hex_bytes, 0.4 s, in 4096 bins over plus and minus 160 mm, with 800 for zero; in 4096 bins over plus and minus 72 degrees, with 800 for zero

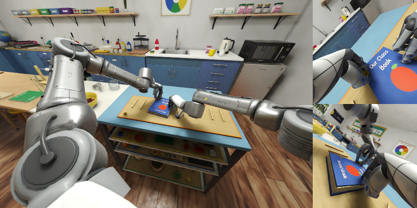R 91 447 581, -25 83 49, -37 -55 74, 0, tips 22 48 87, 18 52 135, 6 47 81, -11 36 72. L 10 438 675, -1 100 0, -61 -1 -79, 15, tips 16 -35 134, 25 -67 135, 7 -66 135, -11 -47 60. Base. Camera 489, 0 59 80, 100 0 0

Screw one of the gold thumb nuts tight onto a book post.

7FD7FE7FE800800800FFF8008008008008008008008008008008008007FC7FB7FF7FE7FDABAFE48008008007F68137F5800800800800800800800800800
